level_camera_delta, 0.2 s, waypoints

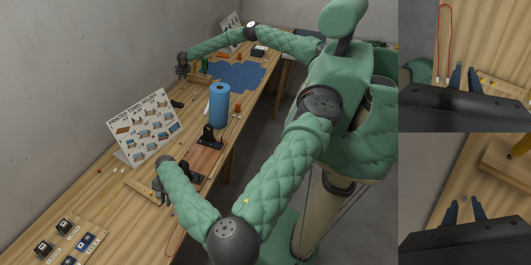R -134 1001 1746, -8 94 33, 97 0 26, 32. L -151 977 635, -7 99 -15, -91 0 42, 17. Base. Camera 1098, 0 67 75, 100 1 0

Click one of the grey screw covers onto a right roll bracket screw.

R492530494503494502500 L500500500500500500500 B500500500
